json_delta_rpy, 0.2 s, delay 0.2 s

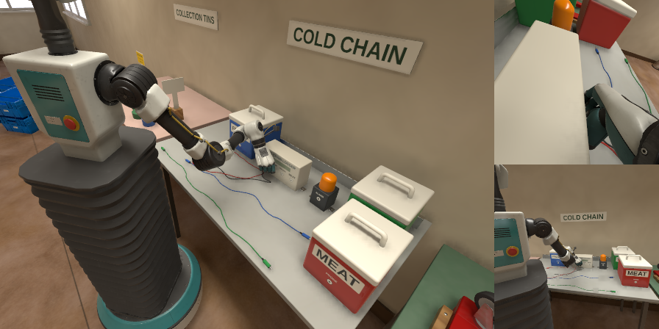R 334 -580 40, 20 -18 -96, -86 -50 -8, 0, tips 12 36 105, 19 56 108, 6 45 63, -10 43 56, -22 42 51. Base. Camera -613 -629 771, 79 14 -60, 20 -98 4

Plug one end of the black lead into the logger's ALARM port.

{"arm": {"position": {"x": 0.2, "y": 0.0, "z": 0.4}}}
